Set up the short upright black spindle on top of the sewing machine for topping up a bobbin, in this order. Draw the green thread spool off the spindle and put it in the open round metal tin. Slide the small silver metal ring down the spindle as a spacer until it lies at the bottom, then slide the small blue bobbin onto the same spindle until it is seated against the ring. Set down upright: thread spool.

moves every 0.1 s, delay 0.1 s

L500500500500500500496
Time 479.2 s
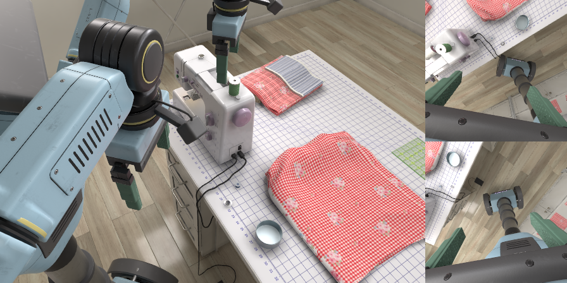C549 R477606325500600500473500404110e446567259 L511610404501600500474500403110e450572444

L501500504
L502500510500499501490
L503500522501497503500
L506499534501496504488
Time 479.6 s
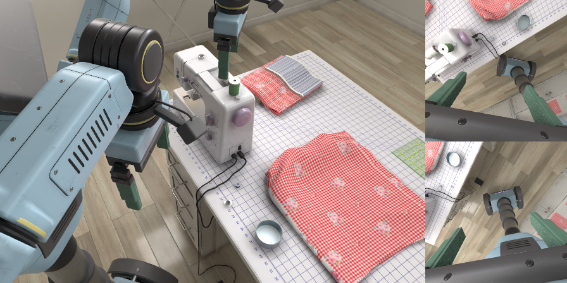C549 R477606325500600500473500404110e446567259 L512610407499600500476500403096e450573445

L508499542501496505500
L508500545501495506488e501503502
L508500547501495506500e501499498
L508499546502495505489e504499497
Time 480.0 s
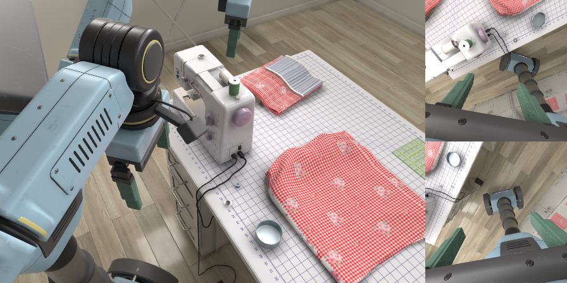C549 R477606325500600500473500404110e446567259 L515610429490599501484499401072e452575447

L508499545502495505500e508500496
L508499543501495505497e512501495
L506500535501496504500e512500494
L504500524501498502500e508497492
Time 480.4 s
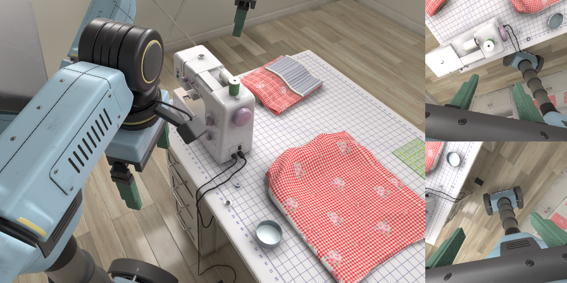C549 R477606325500600500473500404110e446567259 L518610445483599501491499400059e455576445

L502499512501499501500e505496493
L501499503
hold
hold
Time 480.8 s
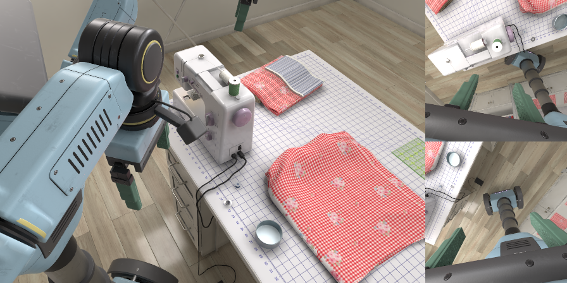C549 R477606325500600500473500404110e446567259 L519610450481598501492500400059e457575443

hold
R500502500 L500502500
R500506500e500506500 L500506500e500506500
R500513500e500513500 L500513500e500513499
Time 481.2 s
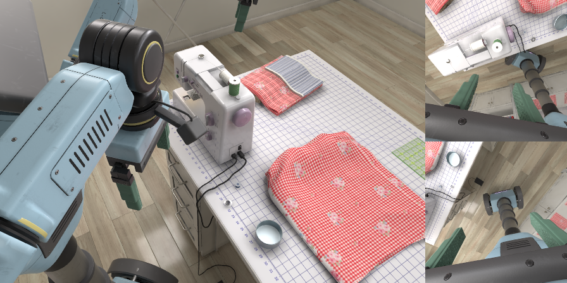C549 R477607325500600500473500404110e446567259 L519610450481598501492500400059e457575443

R500519500e500519500 L500519500e500519499
R500523500e501522499 L500523500e500522501
R500525500e501523499 L500525500e499523502
R500524500e501522499 L500524500e499522501
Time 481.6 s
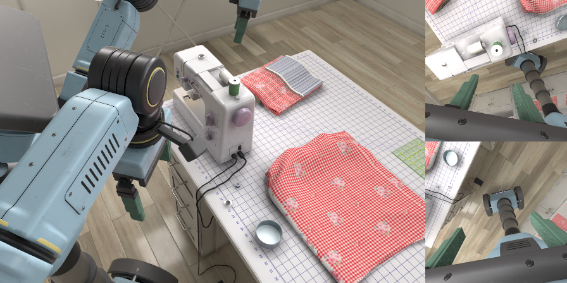C549 R477616325500600500473500404110e446575259 L519620450481598501492500400059e457582443

R500521500e500521500 L500522501e500521500
R500521500e500521500 L500522500e500521501
R500520500e500520500 L500520500e500520500
R500519500e500520500 L500519500e500520500
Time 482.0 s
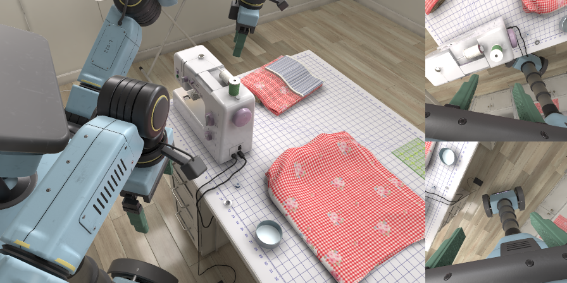C549 R477626325500600500473500404110e447585259 L519630450481598501492500400059e457592444

R500519500e500519500 L500519500e501520500
R500520500e500519500 L500520500e500520500
R500519500e499519500 L500519500e500519499
R500520500e500520500 L500519500e500520500
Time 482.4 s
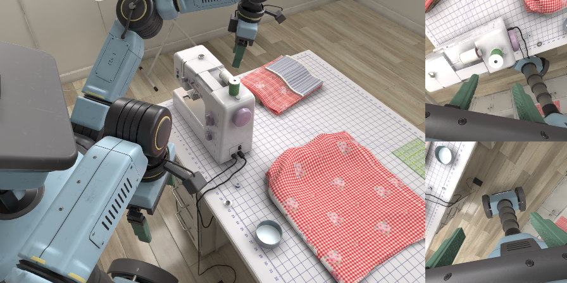C549 R477636325500600500473500404110e447596259 L519640450481598501492500400059e457603444

R500519500e500520500 L500519500e500520500
R500519500e500520500 L500520500e500520500
R500518500e499519501 L500518500e500519499
R500513500e498518502 L500513500e501517497
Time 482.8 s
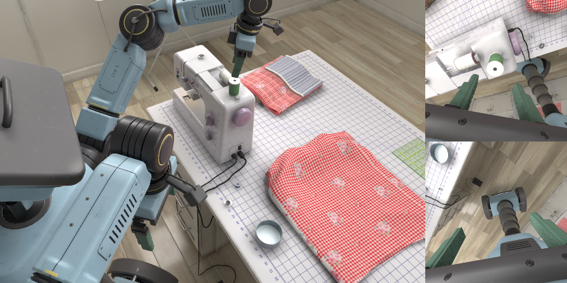C549 R477644325500600500473500404110e447603259 L519647450481598501492500400059e457610444

R500506500e499510502 L500506500e501510497
R500502500
hold
hold
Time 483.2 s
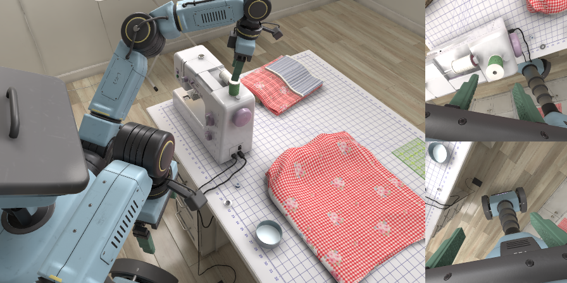C549 R477646325500600500473500404110e446607259 L519649450481598501492500400059e457614443

hold
L500502500
L498510502
L497517504
L498519504
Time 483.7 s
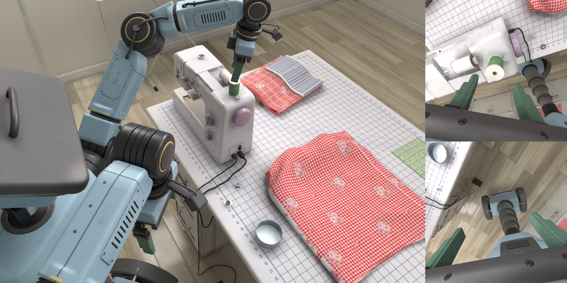C549 R477646325500600500473500404110e446607259 L519651450481598502492500400059e457615444

L500516501
L501513499
L500511500
L500509501
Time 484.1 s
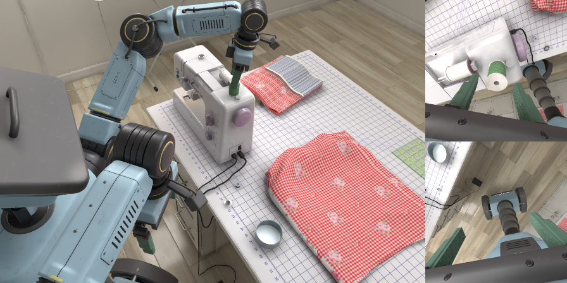C549 R477646325500600500473500404110e446607259 L518658451481598502492500400059e455618447

L500506500
L500503500
hold
hold
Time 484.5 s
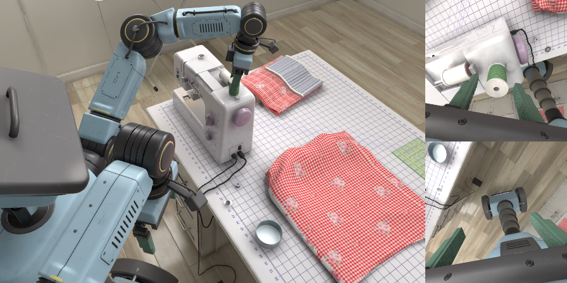C549 R477646325500600500473500404110e446607259 L518661451481598502492500400059e455619448

L500500500500500500493
hold
L500500499500500500493
hold
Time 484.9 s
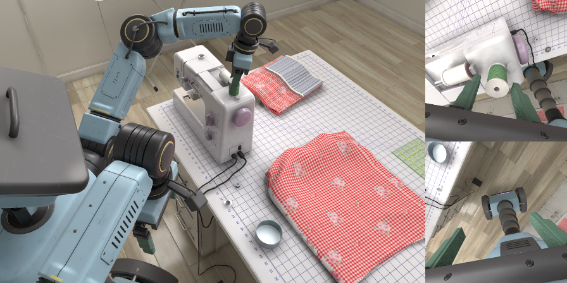C549 R477646325500600500473500404110e446607259 L518661451481598502492500400052e455619448

L500500500500500500493
hold
L500500500500500500493
hold
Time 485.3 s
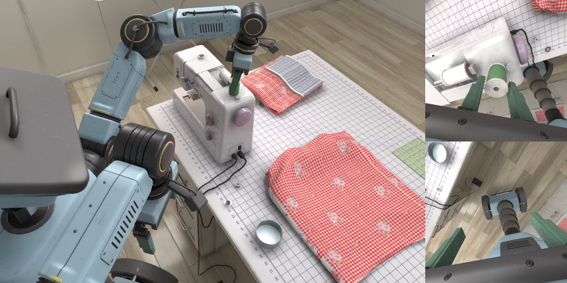C549 R477646325500600500473500404110e446607259 L518661451481598502492500400038e455619448

L500500500500500500493
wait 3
L500492500500499500500
L501483497500498500500
L505480483500495500500
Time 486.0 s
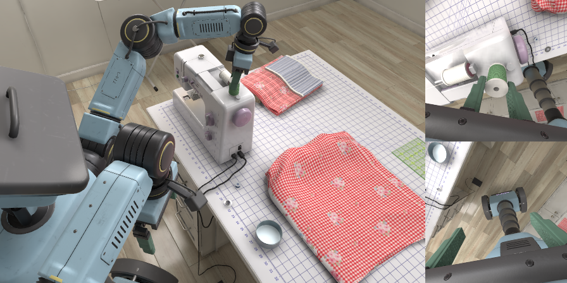C549 R477646325500600500473500404110e446607259 L518660451481598501492500400034e455619448

L509483468500492500500
L513490456500489500500
L516497450500487500500
L516503448500486500500
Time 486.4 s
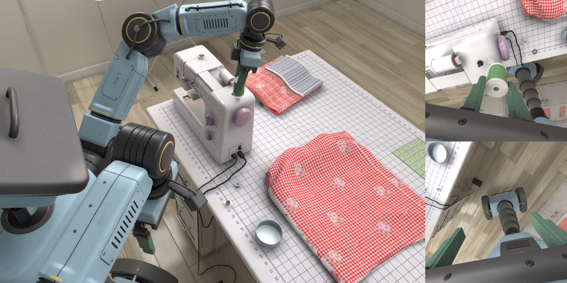C549 R477646325500600500473500404110e446607259 L522653439481598499504500400034e459613441

L516508449499486500500e517501486
L515515451499486500500e519508493
L514523454499486500500e519511496
L513530457499486500500e519514498
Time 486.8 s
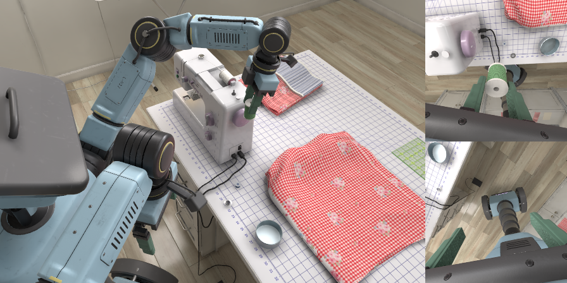C549 R477646325500600500473500404110e446607259 L529656416481598496525501403034e467613433

L512535460499486500500e519517499
L512538462500487500500e519517498
L512538464500487500500e520519497
L511539464499487499500e521522497
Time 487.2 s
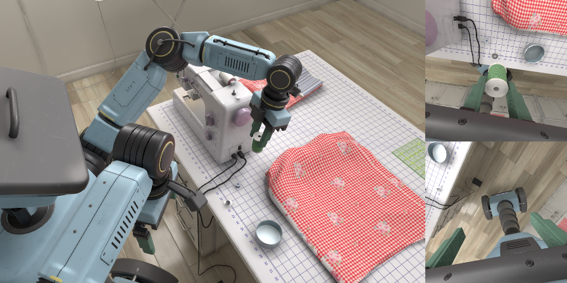C549 R477646325500600500473500404110e446607259 L534671398482598492544501410034e476619431

L511540464499487499500e519518492
L512539464500486499500
L512539464500486500500
L511539464499487500500e520517483
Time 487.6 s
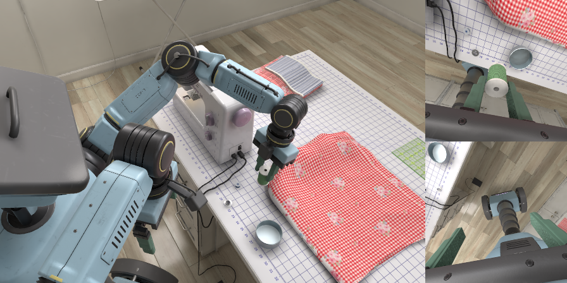C549 R477646325500600500473500404110e446607259 L539688382485598489562501421034e484626426

L511539465499487499500e520520483
L511540468500487499500
L510539472500488499500
L506531484500491499500
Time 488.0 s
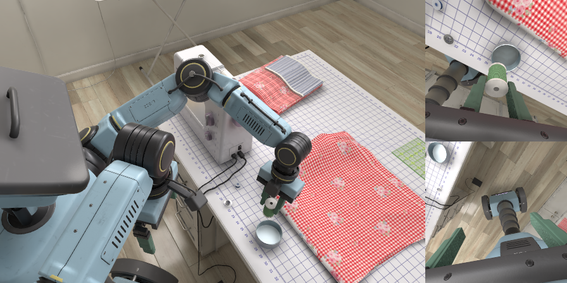C549 R477646325500600500473500404110e446607259 L544705366487598486576501435034e493633417

L502522496500494500500
L501511501499497500500
hold
hold
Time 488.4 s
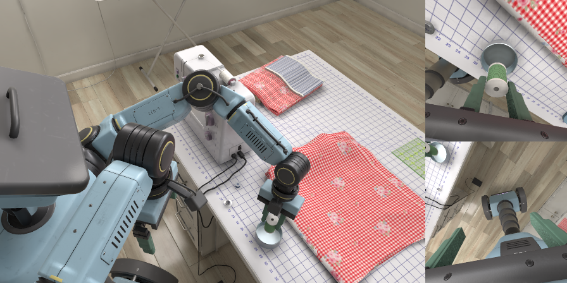C549 R477646325500600500473500404110e446607259 L546715362489598484582500443034e496637414

hold
L501504502
L502508503
L501516503
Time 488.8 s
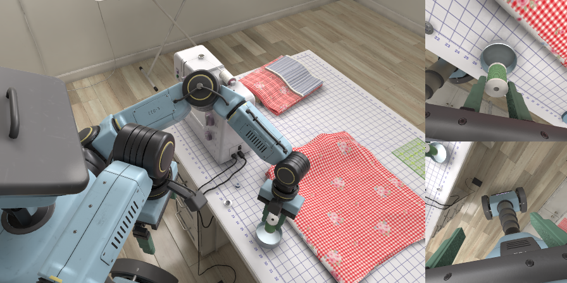C549 R477646325500600500473500404110e446607259 L546716362489598484582500443034e496637414

L501522502
L500522501
L500520500
L500517500
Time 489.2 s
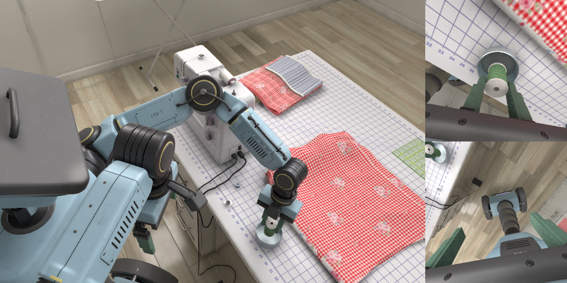C549 R477646325500600500473500404110e446607259 L546724363489598484582500443034e498641414

L500514500
L500510500
L500507501e501499496
L501506501
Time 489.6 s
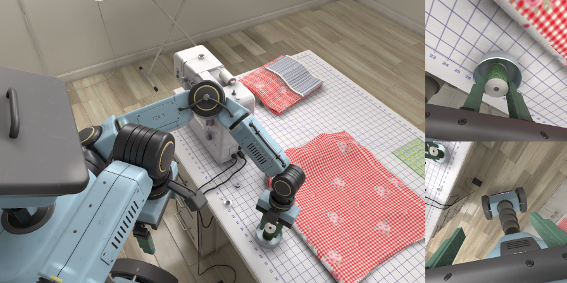C549 R477646325500600500473500404110e446607259 L546730363489598484582500443034e499644413

hold
hold
L501506501500499500514
hold
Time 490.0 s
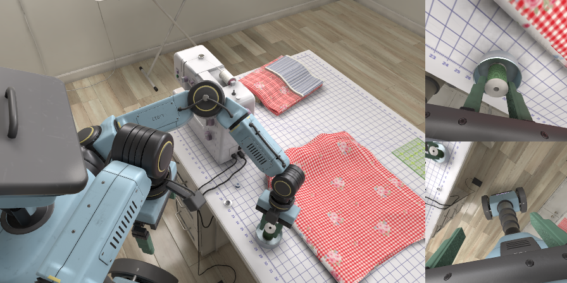C549 R477646325500600500473500404110e446607259 L546730363489598484582500443034e499643412

L500504500500500500500
hold
hold
hold
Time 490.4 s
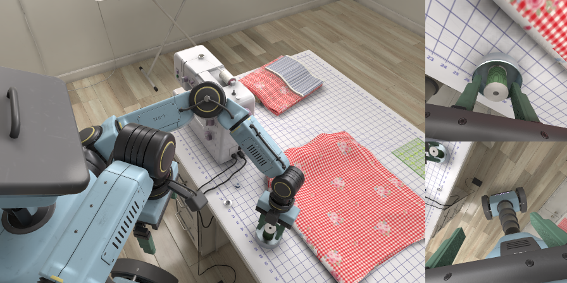C549 R477646325500600500473500404110e446607259 L546732363489598484583500444048e499644412

hold
hold
hold
L500492500500499500500
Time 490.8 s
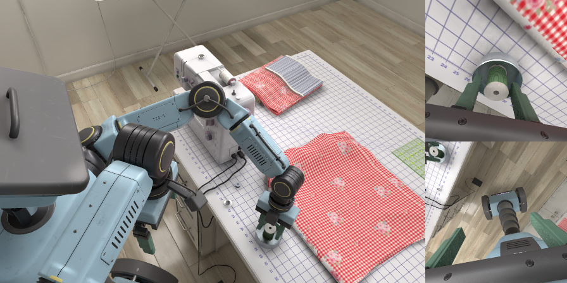C549 R477646325500600500473500404110e446607259 L546731363489598484582500443048e499644412

L500483501501497500500
L496473505502494499500
L489467511503491499497e486481520
L478476522504488499500e481483531
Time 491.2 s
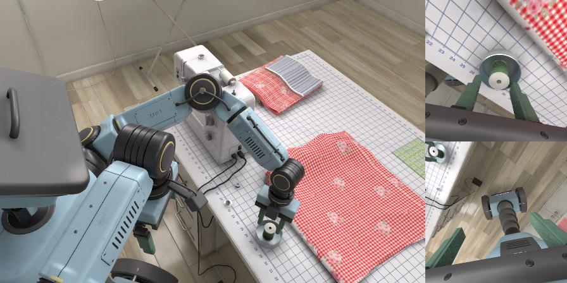C549 R477646325500600500473500404110e446607259 L545722365491599485586500449048e497639413

L469491531504486499500
L464499536505485499500
L463500536505485499497
L463501536505485499500
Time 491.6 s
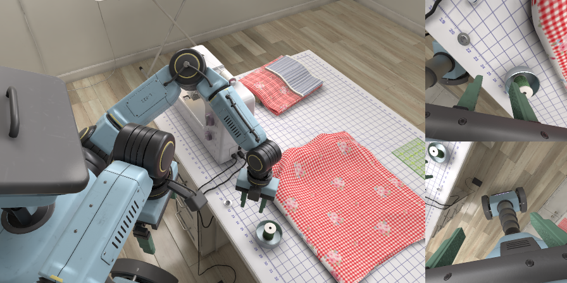C549 R477646325500600500473500404110e446607259 L531718378497599490595500469042e487631428

L465506535505485499500
L473518527505484499500
L482527518505485500500
L492526509504489501500
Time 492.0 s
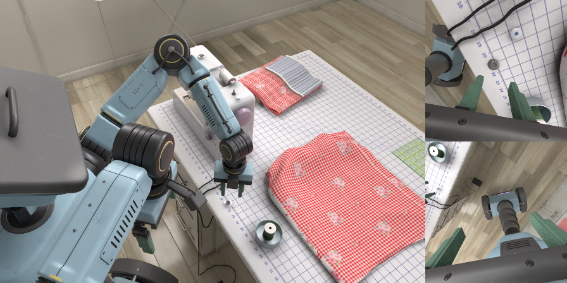C549 R477646325500600500473500404110e446607259 L518723391500600496600499492042e476628439

L498520503503493500500
L500511501
hold
hold
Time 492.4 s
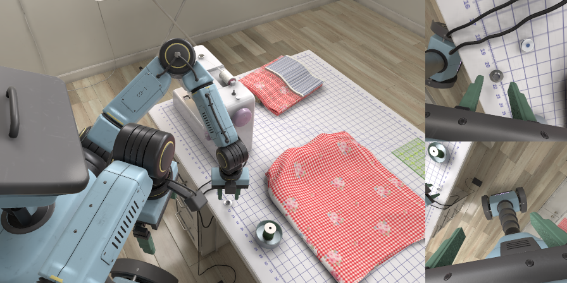C549 R477646325500600500473500404110e446607259 L516731393500600500600500501042e479628437

hold
L501508499
L501516499
L501517499
L501513500
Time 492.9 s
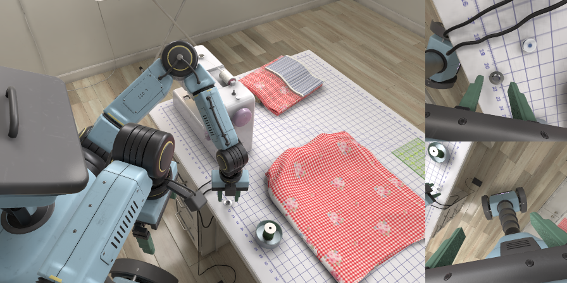C549 R477646325500600500473500404110e446607259 L517734392500600500600500501042e481630436

L500509500
L500507500
L500506500
L500504500
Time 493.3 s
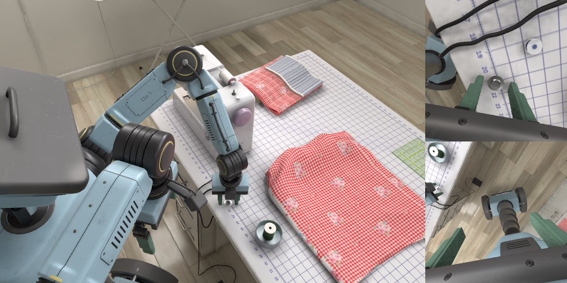C549 R477646325500600500473500404110e446607259 L517739392500600500600500501042e483632434

hold
hold
L500501500500500501497
L500501500500500501497
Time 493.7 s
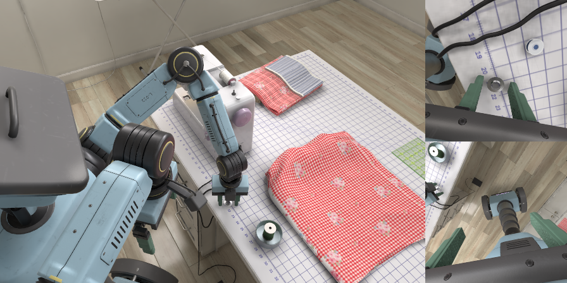C549 R477646325500600500473500404110e446607259 L517740392501600500600499501042e483632434

L499501500500500500497
L499501500
L499501500500500501497
hold
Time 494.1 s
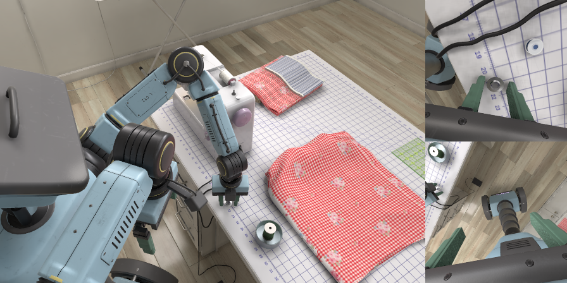C549 R477646325500600500473500404110e446607259 L517740392501600500600499501035e484632434

L499501500500500500497
hold
L499501500500500501497
hold
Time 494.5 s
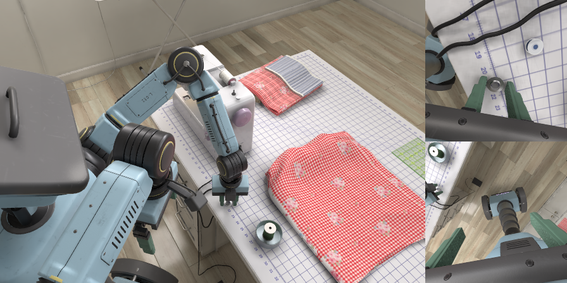C549 R477646325500600500473500404110e446607259 L517740392501600500600499501032e483632434

L500501500500500500497
hold
L499501500500500501497
hold
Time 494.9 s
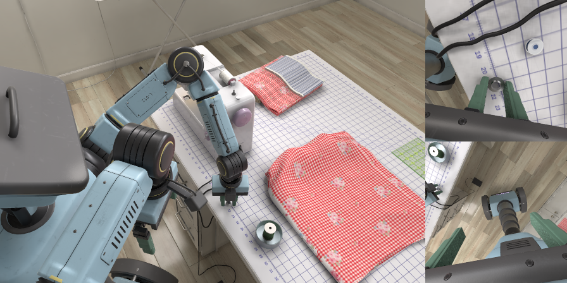C549 R477646325500600500473500404110e446607259 L517740392501600500600499501027e483632434

L499501500500500500497
L499501500500500500497
L500501500500500501497
L500501500500500501497
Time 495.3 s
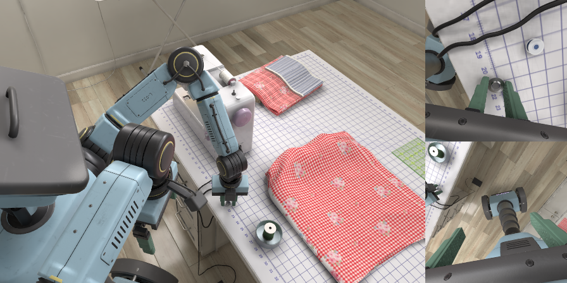C549 R477646325500600500473500404110e446607259 L517740392500600500600500501026e484632434

L500501500500500500497
L500501500500500500497
L500501500500500500497
L500497500
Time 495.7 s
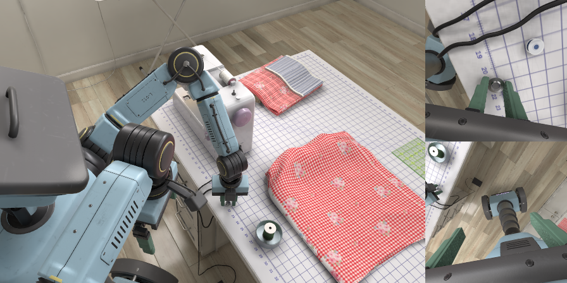C549 R477646325500600500473500404110e446607259 L517740392500600500600500501026e484632434

L500489500500499500497
L500476501500498500497
L500462502500496500497
L500453504500495500497
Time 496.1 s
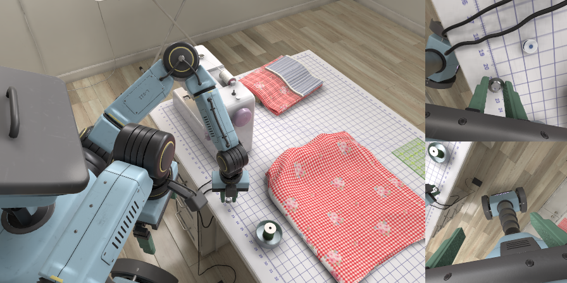C549 R477646325500600500473500404110e446607259 L517732393500600500600500503026e481630436

L500449508500495500497
L500450512500495501497e473490517
L501450515500494501497
L501452518500493500497
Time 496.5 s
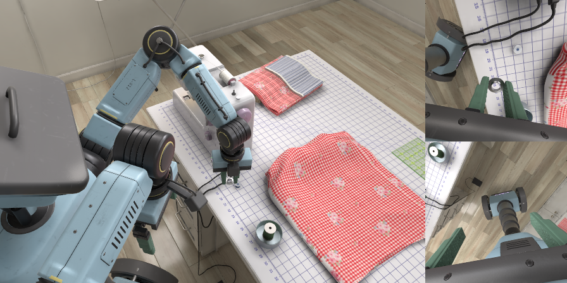C549 R477646325500600500473500404110e446607259 L517710397500600500599500511026e469624443

L500452520501493500497
L501453520501494500497
L501453521500494500497
L501453521500493501497
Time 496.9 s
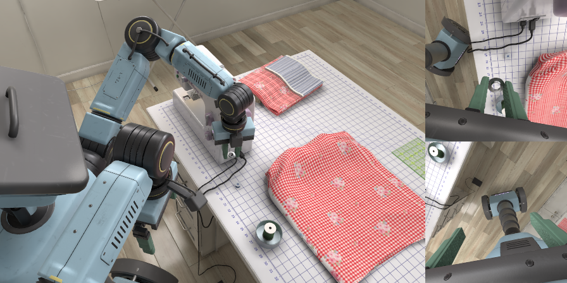C549 R477646325500600500473500404110e446607259 L517688405501600500598500521026e458620448

L501453521501494501497
L501454523501494500500
L501456526500493499497
L500463534500493500497
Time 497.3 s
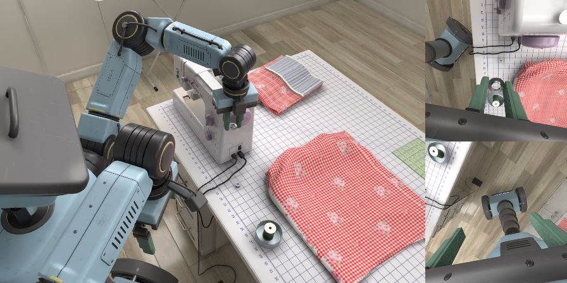C549 R477646325500600500473500404110e446607259 L517668416500600500595500531026e451617448

L501473542501493500497
L502483547501492500497
L501493550501493500497
L501500551500494500497
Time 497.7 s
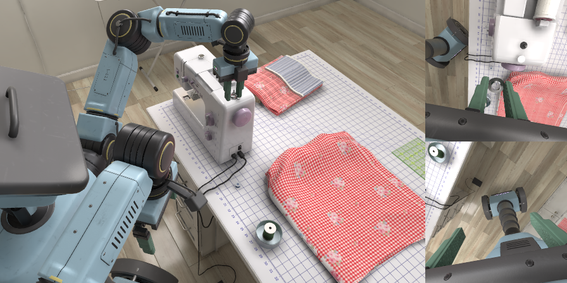C549 R477646325500600500473500404110e446607259 L518657435500600500591500542026e447617450

L502505550500494500497
L501509537501494500497
L501515519501496500497
L501513505501498500500
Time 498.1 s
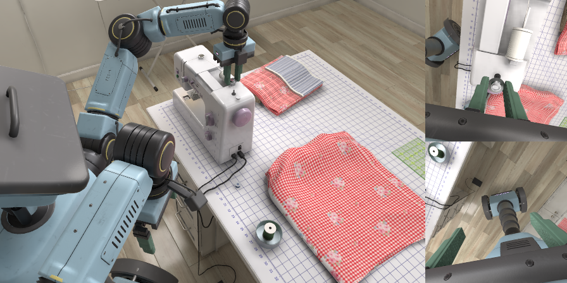C549 R477646325500600500473500404110e446607259 L518660453500600499587500550026e445622455

L500507500
hold
hold
L500500500500500500497
L502501498500500500497
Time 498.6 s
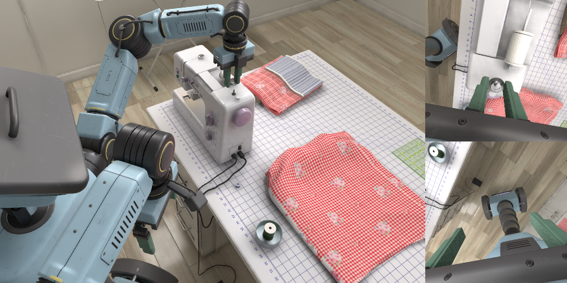C549 R477646325500600500473500404110e446607259 L518662453500600500586500551026e445624456

L504502495500500500497
L505503493500500500497
L504505494500500500497
L502509497500500500497
